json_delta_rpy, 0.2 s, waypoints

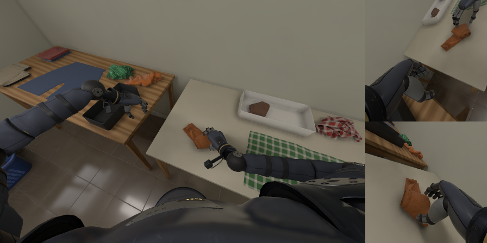R 393 -185 865, 36 6 -93, 92 17 36, 61, tips 15 9 125, 21 85 126, 4 85 125, -13 85 121, -28 88 110. L 543 160 976, 0 0 -100, -45 89 0, 50, tips 15 -14 125, 21 -79 125, 4 -79 125, -13 -80 122, -27 -82 109. Base. Head -8 55. Camera 121 -10 1467, 57 -8 -82, -14 -99 0

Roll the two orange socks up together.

{"right": {"position": {"x": -1.7, "y": -0.2, "z": -12.5}, "rotation": {"roll": 1.0, "pitch": -4.4, "yaw": -1.5}, "grip": 0.65, "thumb": {"thumb_x": 0.1, "thumb_y": 0.1, "thumb_z": 0.0}, "index": {"index_x": 0.4, "index_y": 0.5, "index_z": 0.0}, "middle": {"middle_x": 0.0, "middle_y": 1.0, "middle_z": 0.0}, "ring": {"ring_x": 0.0, "ring_y": 1.0, "ring_z": 0.0}, "little": {"little_x": 0.1, "little_y": 0.6, "little_z": 0.0}}, "left": {"position": {"x": 0.2, "y": 0.0, "z": -0.1}, "thumb": {"thumb_x": 0.1, "thumb_y": 0.1, "thumb_z": 0.0}, "index": {"index_x": 0.1, "index_y": -0.3, "index_z": 0.0}, "middle": {"middle_x": 0.1, "middle_y": -0.1, "middle_z": 0.0}, "ring": {"ring_x": 0.0, "ring_y": -0.2, "ring_z": 0.0}, "little": {"little_x": 0.0, "little_y": -0.2, "little_z": 0.0}}}
